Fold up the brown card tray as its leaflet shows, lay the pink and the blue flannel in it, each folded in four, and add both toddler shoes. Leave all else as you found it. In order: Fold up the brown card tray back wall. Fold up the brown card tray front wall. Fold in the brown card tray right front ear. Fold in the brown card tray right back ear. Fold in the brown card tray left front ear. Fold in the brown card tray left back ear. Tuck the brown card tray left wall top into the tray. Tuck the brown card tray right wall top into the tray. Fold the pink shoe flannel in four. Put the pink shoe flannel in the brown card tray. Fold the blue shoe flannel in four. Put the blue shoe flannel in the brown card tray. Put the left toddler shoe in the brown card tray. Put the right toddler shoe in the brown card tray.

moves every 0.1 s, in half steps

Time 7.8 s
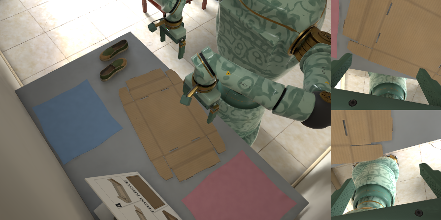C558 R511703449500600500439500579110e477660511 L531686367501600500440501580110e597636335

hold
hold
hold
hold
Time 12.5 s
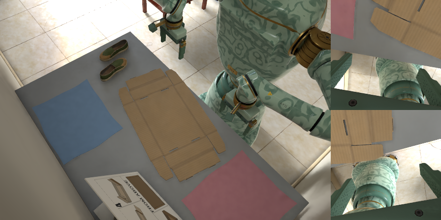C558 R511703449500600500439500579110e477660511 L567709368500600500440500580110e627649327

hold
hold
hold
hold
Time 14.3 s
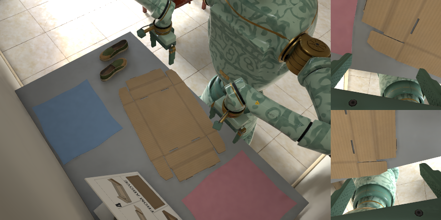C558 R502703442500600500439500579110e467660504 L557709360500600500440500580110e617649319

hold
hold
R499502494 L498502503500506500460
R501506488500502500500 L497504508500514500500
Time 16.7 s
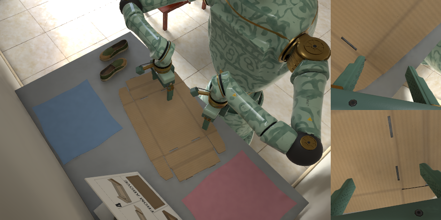C558 R502721410500600500449500586110e470670475 L547722376496600496557505582070e597663322

R502516471 L492512514498532499500
R502514471500504500500 L492510514500532500500
R502514471 L493510515499532502500
R502516471499504502500 L492512517499534502500e488524509
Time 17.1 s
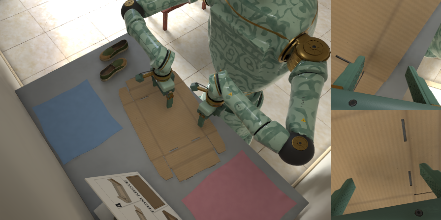C558 R502724403500600501452499588110e472672470 L546725379495600496575506566070e594666323

R501516473 L491512515497534500500e487522507
R501514473498504499500 L492510514497532500500e488520509
R500512477 L494508511500526500500e492516507
R501508483 L495506509500518500500
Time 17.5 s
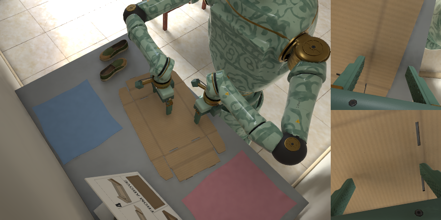C558 R502727398501600500454500589110e474674465 L544727382494600497587507548070e591670325

L498504506500510500500
L500500503
R502498501
hold
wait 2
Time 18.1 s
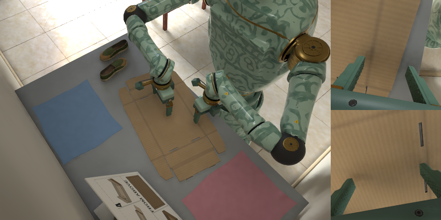C558 R502727398500600500454500589110e474675465 L544728382494600497589507546070e591671325

R500500500
R500504500
R502508501
R502508501
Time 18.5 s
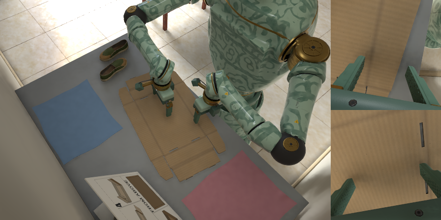C558 R502729398500600500454500589110e474675465 L544728382494600497589507546070e591671325

R500506500
R500506500
R502506501
R502506501
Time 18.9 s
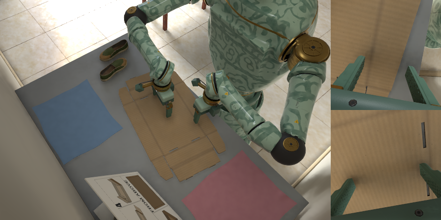C558 R502730398500600500454500589110e475676465 L544728382494600497589507546070e591671325

R500506500
R500506500
R502504501
R502504501
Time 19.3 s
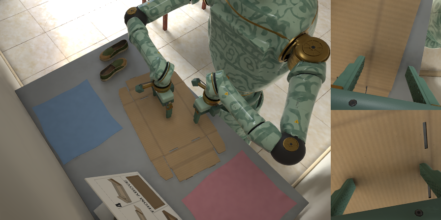C558 R502732398500600500454500589110e475677465 L544728382494600497589507546070e591671325

R500506500
R500508500
R500498500
hold
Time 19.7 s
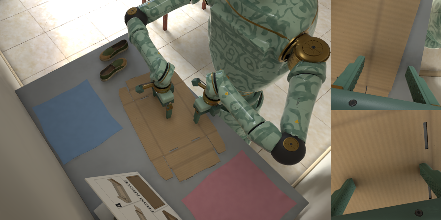C558 R502732397500600500454500589110e475677465 L544728382494600497589507546070e591671325

hold
R502500501
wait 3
R500502500
R500508500499502502500
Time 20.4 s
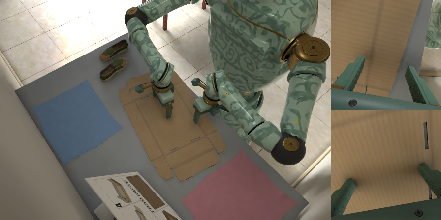C558 R502732397500600500454500589110e475677465 L544727382494600497589507546070e591671325

R500514500
R502516501
R502516501
R502518501
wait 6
L498504499
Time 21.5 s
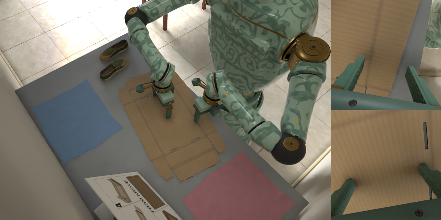C558 R502732397499600500455500589110e475677464 L544727382494600497589507546070e591671325

L497506498
L497506498
L498504499
L500504500
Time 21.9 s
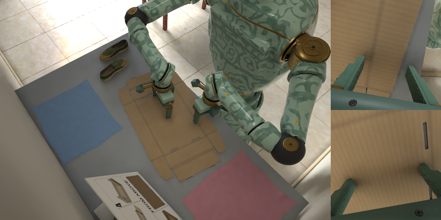C558 R502732397499600500455500589110e475677464 L544729382494600497589507546070e591672325

hold
L498502499
L498504499
L500504500
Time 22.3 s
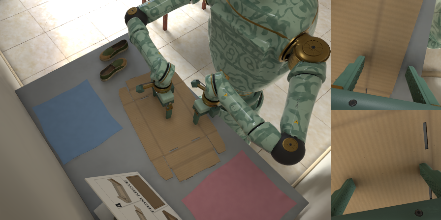C558 R502732397499600500455500589110e475677464 L543729382494600497589507546070e591673326

L500504500
hold
L500504500
L500504500
